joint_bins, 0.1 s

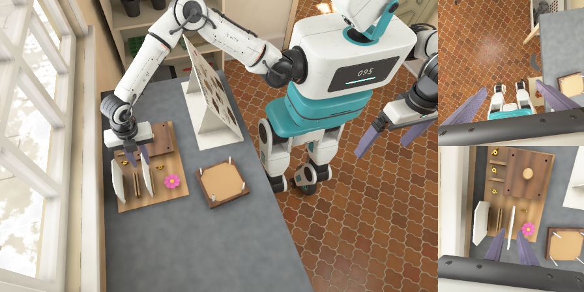R joints 20 132 -74 85 -37 58 123, 126 -711 989, 0 -1 -100, -1 100 -1, 31. L joints 122 3 -87 82 -59 98 -97, 369 -56 1165, 0 0 -100, 0 -100 0, 128. Torso joints 382. Base. Camera 650 -576 1769, -55 14 -83, 26 97 -1

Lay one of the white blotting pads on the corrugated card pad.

128 125 126 128 128 124 128 61 128 128 128 128 128 128 128 255 128 128 128 128
